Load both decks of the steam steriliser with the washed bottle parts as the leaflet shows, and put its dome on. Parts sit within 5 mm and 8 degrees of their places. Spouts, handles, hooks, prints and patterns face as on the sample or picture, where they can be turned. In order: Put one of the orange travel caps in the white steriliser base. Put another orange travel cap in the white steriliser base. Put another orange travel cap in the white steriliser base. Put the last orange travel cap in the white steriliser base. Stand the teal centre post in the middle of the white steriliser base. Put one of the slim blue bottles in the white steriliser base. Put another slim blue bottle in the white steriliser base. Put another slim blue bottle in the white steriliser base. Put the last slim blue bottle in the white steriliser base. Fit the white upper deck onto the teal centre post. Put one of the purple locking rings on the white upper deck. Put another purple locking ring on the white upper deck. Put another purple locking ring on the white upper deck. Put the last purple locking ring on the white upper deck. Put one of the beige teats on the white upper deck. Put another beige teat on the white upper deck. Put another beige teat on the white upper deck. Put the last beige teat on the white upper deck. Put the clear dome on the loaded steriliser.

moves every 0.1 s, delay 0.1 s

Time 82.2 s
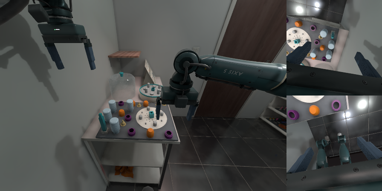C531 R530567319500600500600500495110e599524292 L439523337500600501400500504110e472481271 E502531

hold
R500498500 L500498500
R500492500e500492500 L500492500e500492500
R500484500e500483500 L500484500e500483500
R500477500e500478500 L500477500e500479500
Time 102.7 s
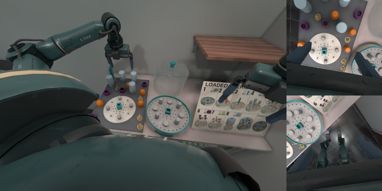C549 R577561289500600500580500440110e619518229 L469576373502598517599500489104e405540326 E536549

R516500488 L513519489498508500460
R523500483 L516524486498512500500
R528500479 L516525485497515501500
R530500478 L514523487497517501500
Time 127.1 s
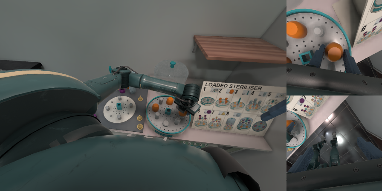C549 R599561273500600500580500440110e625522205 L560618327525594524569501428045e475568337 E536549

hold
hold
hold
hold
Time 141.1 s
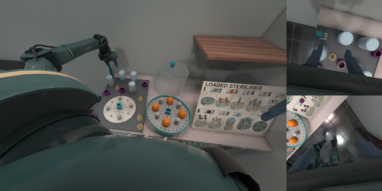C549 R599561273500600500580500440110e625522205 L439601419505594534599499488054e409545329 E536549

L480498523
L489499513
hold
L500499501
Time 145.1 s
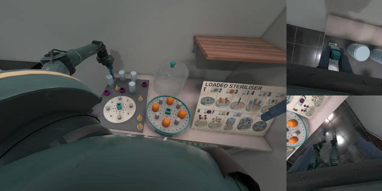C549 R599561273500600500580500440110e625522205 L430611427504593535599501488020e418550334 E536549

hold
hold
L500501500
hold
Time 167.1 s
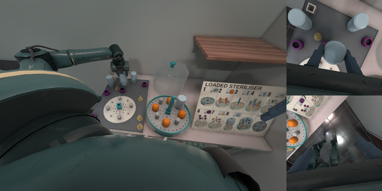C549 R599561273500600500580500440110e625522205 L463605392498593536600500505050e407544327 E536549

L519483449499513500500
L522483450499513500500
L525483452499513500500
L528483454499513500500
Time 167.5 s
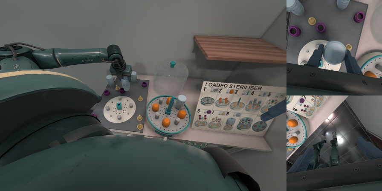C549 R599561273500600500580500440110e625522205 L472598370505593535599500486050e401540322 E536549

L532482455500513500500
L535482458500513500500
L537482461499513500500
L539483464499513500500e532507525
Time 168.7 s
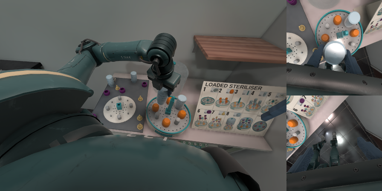C549 R599561273500600500580500440110e625522205 L526576325523594527576501435050e447545345 E536549

L548510476500507499500e553507497
L541523479500504499500e544512493
L529537485500502500500e527518493
L517539491
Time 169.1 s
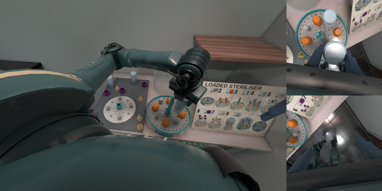C549 R599561273500600500580500440110e625522205 L545583316525594525570501428050e470547344 E536549

L508531496
L502519499499500499500
L500508500
L499502501
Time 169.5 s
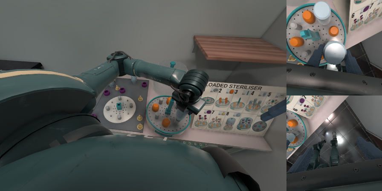C549 R599561273500600500580500440110e625522205 L549595314525594524569500428050e473554342 E536549

hold
hold
L501505500
L502512500501500500500
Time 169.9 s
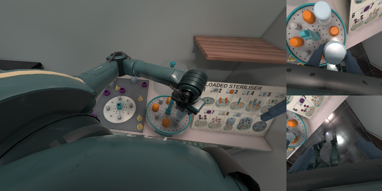C549 R599561273500600500580500440110e625522205 L549595314526594524569500428050e473555342 E536549

L502521500
L501526500
L500527500
L500525500
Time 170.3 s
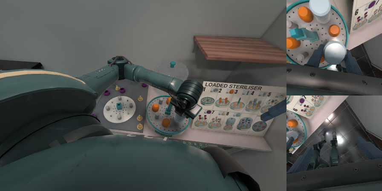C549 R599561273500600500580500440110e625522205 L549605314525593525569500428050e473558341 E536549

L500519500
L500512500
L500506499
hold
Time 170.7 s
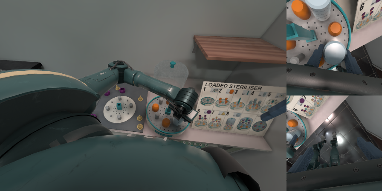C549 R599561273500600500580500440110e625522205 L549612314525593525569501428050e472563340 E536549

L500500500
hold
L500500500499500500516
hold
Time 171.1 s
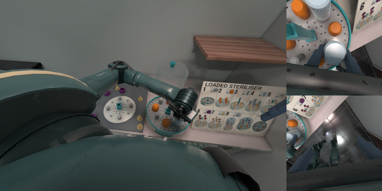C549 R599561273500600500580500440110e625522205 L549612314525593525569500428050e472563340 E536549

hold
hold
hold
hold
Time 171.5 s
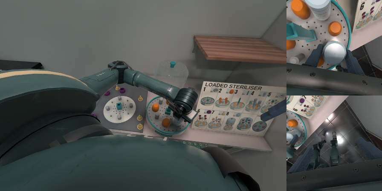C549 R599561273500600500580500440110e625522205 L549612314525594524569500428060e471563340 E536549

hold
hold
L500499500
L500491500
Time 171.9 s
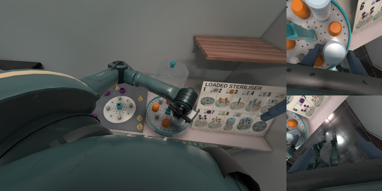C549 R599561273500600500580500440110e625522205 L549612314525594524569500428066e472563340 E536549

L500480501
L499466502
L497454505
L491452514501498500500
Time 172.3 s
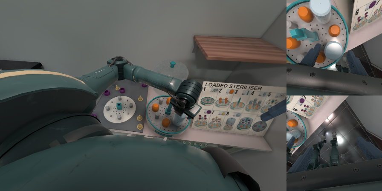C549 R599561273500600500580500440110e625522205 L549601315526594524569500428066e472559341 E536549

L484457526501496500500
L477469537500494500500
L473481543499492500500
L470490547500490500500e458488503
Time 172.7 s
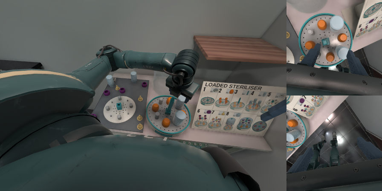C549 R599561273500600500580500440110e625522205 L541584327524593526574500433066e464550344 E536549

L470496547500490501500
L470500548500490501500
L470503548500490500500
L469505549501490500500
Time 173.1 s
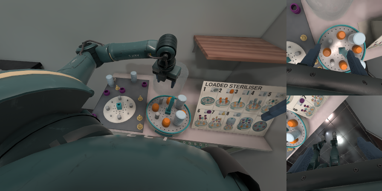C549 R599561273500600500580500440110e625522205 L528582348519594529583500445066e447546345 E536549

L470507548501490500500
L470509547500489500500
L470510547500489500500
L470512547500490500500
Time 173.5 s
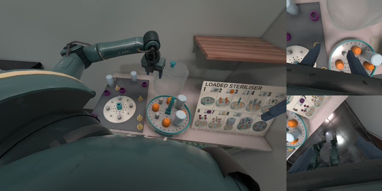C549 R599561273500600500580500440110e625522205 L514585369515594532591500459066e434546342 E536549

L470514547501490500500
L471515546501490500500
L471517545500490500500
L472518544500490500500
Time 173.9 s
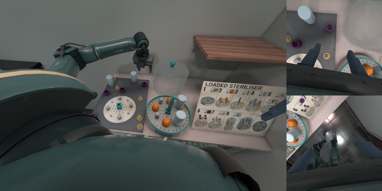C549 R599561273500600500580500440110e625522205 L501592390510594534596500473066e428547340 E536549

L472519544501491500500e501501500
L472520544501492500500
L472520545501494500500
L475524541500496500500
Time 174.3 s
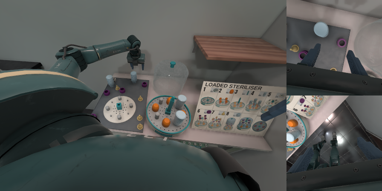C549 R599561273500600500580500440110e625522205 L488600409505594535599499486066e429548340 E536549

L478526536
L485525525
L494520512
L499511504
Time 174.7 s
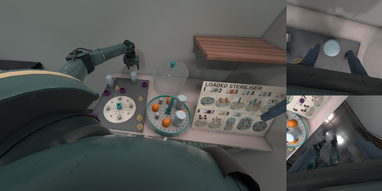C549 R599561273500600500580500440110e625522205 L479611422505594534599499489066e435552341 E536549

hold
hold
hold
hold
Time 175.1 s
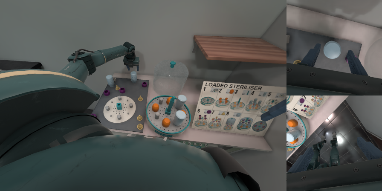C549 R599561273500600500580500440110e625522205 L479613423505594535599499489066e436553341 E536549

L501500499
hold
hold
hold
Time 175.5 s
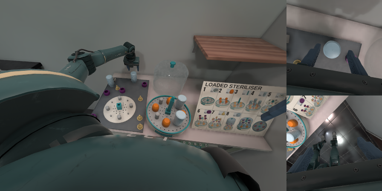C549 R599561273500600500580500440110e625522205 L479613423505594535599499488066e436553341 E536549

L499507500
L498514500
L499521500501499501500
L499524500
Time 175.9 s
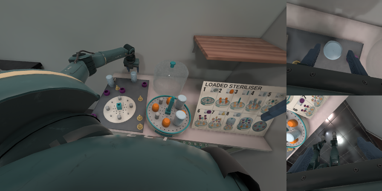C549 R599561273500600500580500440110e625522205 L479617423504594535599500489066e436554341 E536549

L499522500500500500500
L500515500
L501507500
hold
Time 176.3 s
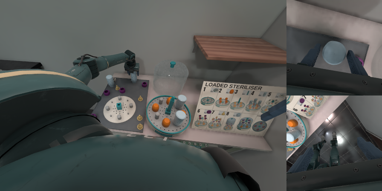C549 R599561273500600500580500440110e625522205 L479625423504594535599500489066e439558341 E536549

hold
hold
hold
L499500500
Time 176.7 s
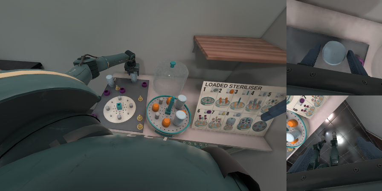C549 R599561273500600500580500440110e625522205 L479625423504593535599500489066e439558341 E536549

L499500501
hold
hold
hold
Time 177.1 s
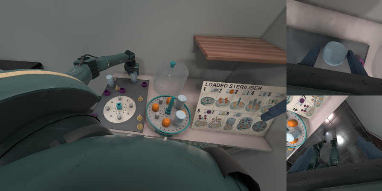C549 R599561273500600500580500440110e625522205 L479625423504593535599500489066e439558341 E536549

L500500500500500500480
hold
hold
hold
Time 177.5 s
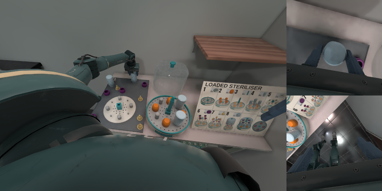C549 R599561273500600500580500440110e625522205 L479625423504593535599500489052e439558341 E536549

hold
hold
L500495499
L500488499
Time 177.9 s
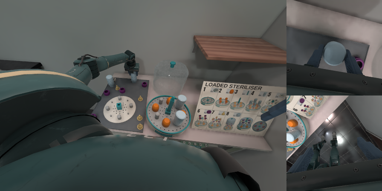C549 R599561273500600500580500440110e625522205 L479625423504593535599500489050e439558341 E536549

L505480494500501500500
L513474482500504500500
L520474472500509500500
L525479466499514500500
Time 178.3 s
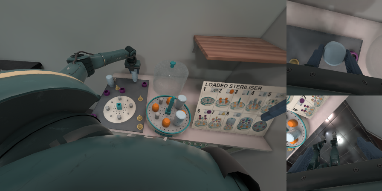C549 R599561273500600500580500440110e625522205 L482615418505593536599500485050e434555340 E536549

L527483463499517500500
L527485463499518500500
L526486464500519500500
L526487465500519500500
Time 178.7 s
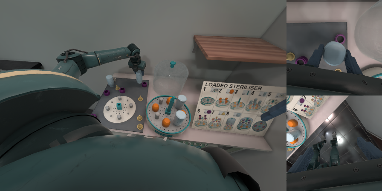C549 R599561273500600500580500440110e625522205 L494608402513593533592501460050e428552338 E536549

L525487465499519500500
L525487465499518500500e499493501
L525487464500518500500
L525486465500518499500
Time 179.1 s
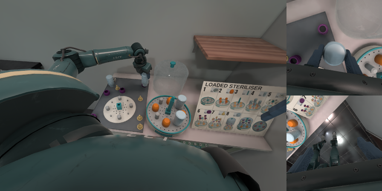C549 R599561273500600500580500440110e625522205 L505602387522593528577501436050e426550338 E536549

L525486465499518499500
L525486465499519500500
L526486464500518500500
L527486462500517500500
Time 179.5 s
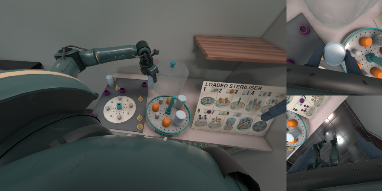C549 R599561273500600500580500440110e625522205 L516596371529593521556501417050e428549339 E536549

L527488461500514500500
L527492461500509500500
L522500469499504500500
L513508481499502500500
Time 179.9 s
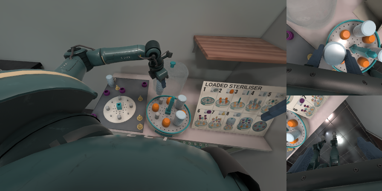C549 R599561273500600500580500440110e625522205 L528592354532593516541502409050e435549342 E536549

L505510492
L501505498
hold
hold
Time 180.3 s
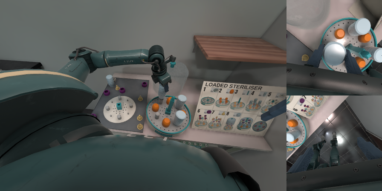C549 R599561273500600500580500440110e625522205 L530595351532594515540501408050e438551342 E536549

L501509500501500500500
L502520500
L502530500
L501534500e500509498
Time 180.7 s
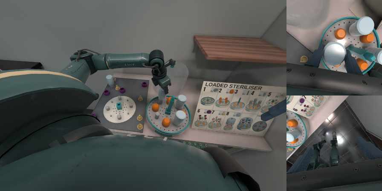C549 R599561273500600500580500440110e625522205 L531601351532593516540502408050e438553342 E536549

L500528500
L500519500
L500510500
L500503500
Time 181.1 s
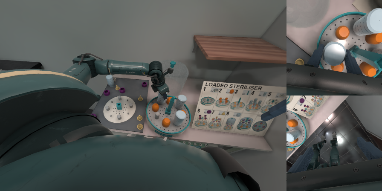C549 R599561273500600500580500440110e625522205 L531612351532593516540502408050e439556341 E536549

hold
hold
L500500500500500500516
hold
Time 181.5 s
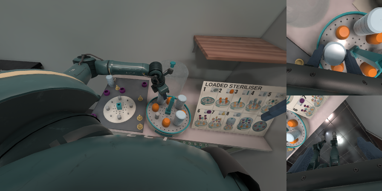C549 R599561273500600500580500440110e625522205 L531612351532593516540502408050e439557341 E536549

hold
hold
hold
hold
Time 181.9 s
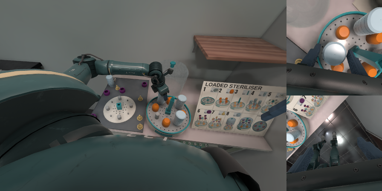C549 R599561273500600500580500440110e625522205 L531612351532593516540502408066e439557341 E536549

L500496500
L500488500
L498479502
L495471503500499500500
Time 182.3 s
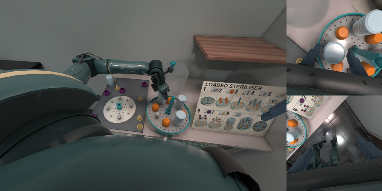C549 R599561273500600500580500440110e625522205 L531608351532593516540502408066e438556341 E536549

L486473508500497501500
L472483517499495501500
L462494523499491502500
L459501525498486503500
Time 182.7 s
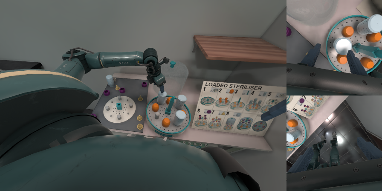C549 R599561273500600500580500440110e625522205 L522599357530594517546502411066e432551340 E536549

L460504524497483504500
L463504522497483504500
L464504521497482504500
L464504521497482503500
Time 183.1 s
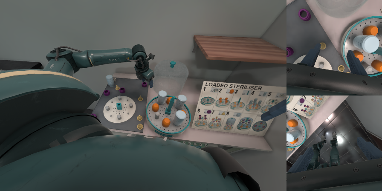C549 R599561273500600500580500440110e625522205 L505600367521596520566501425066e422548337 E536549

L465504520497483503500
L465503520497483503500
L465503520496483503500
L465504520496483503500
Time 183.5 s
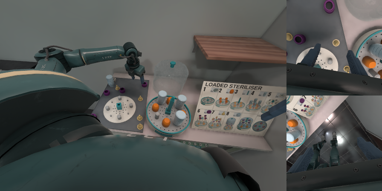C549 R599561273500600500580500440110e625522205 L489602376512598519583501445066e416547333 E536549

L465504520496482502500
L466503520496483502500
L466503520496483502500
L466503519496482501500
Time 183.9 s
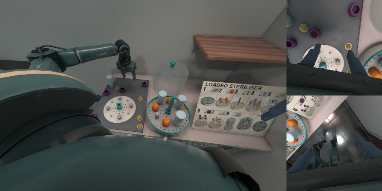C549 R599561273500600500580500440110e625522205 L474603384505599514595500469066e412545331 E536549

L465503519496482501500e496494498
L465504519496483501500
L466503520496483500500
L466503520496483500500
